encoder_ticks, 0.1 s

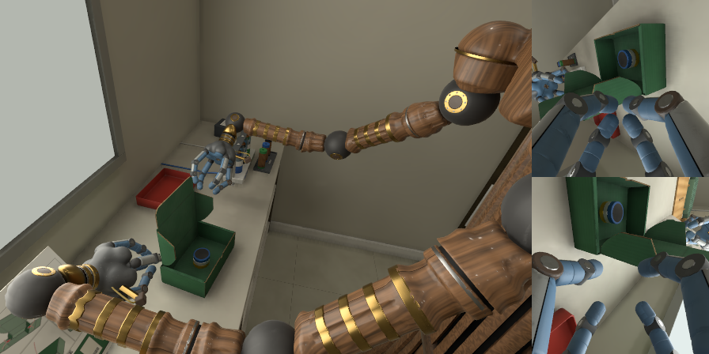R joints 41 46 -54 64 90 -86 -40, 784 -192 186, 3 82 -57, 69 40 61, 67, tips 0 -43 179, 44 0 179, 0 43 179, -44 0 179. L joints 26 41 -22 61 70 -108 -48, 756 194 196, -12 -81 -57, -61 52 -60, 16, tips 0 18 179, 17 0 179, 0 -17 178, -17 0 179. Torso joints 531. Base. Camera 378 618 846, 19 -81 -56, -95 -30 12
2519,2567,1436,2781,3071,1068,1595,67,0,-43,179,44,0,179,0,43,179,-44,0,179,2341,2509,1800,2745,2848,823,1497,16,0,18,179,17,0,179,0,-17,178,-17,0,179,531,0,0,2048

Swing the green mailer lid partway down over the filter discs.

2515,2565,1436,2785,3068,1072,1600,54,0,-35,179,35,0,179,0,34,179,-34,0,179,2335,2505,1803,2749,2846,836,1508,16,0,18,179,17,0,178,0,-17,178,-18,0,179,531,0,0,2048
